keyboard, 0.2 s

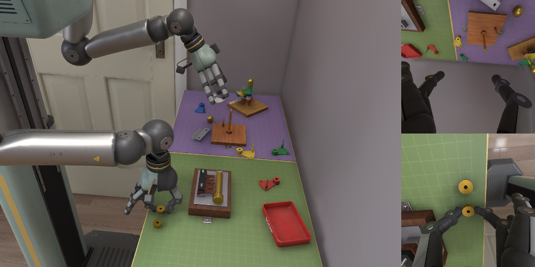R -89 648 598, -1 100 0, -100 -1 9, 21, tips 0 -20 145, 23 85 141, 0 19 146, -23 85 141. L 82 443 927, 57 82 -7, 10 1 100, 92, tips 0 56 145, 23 -102 129, 0 -54 147, -23 -102 129. Base. Camera 666, 2 56 83, 100 -3 0

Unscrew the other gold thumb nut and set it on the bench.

-
